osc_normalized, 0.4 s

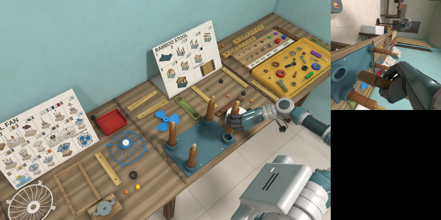R 437 -387 206, 81 12 -57, -16 99 -1, 24, tips 16 27 124, 21 67 126, 4 65 125, -12 61 121, -28 62 109. Base. Camera 82 274 1181, 47 -38 -80, -62 -79 0

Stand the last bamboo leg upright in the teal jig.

[-0.003, -0.087, -0.305, -0.013, -0.038, 0.047, 0.80, 0.000, 0.000, 0.000, 0.000, 0.000, 0.000, 0.000, 0.000, 0.000, 0.000, 0.000, 0.000, 0.000, 0.000, 0.000, 0.000, 0.000, 0.000]
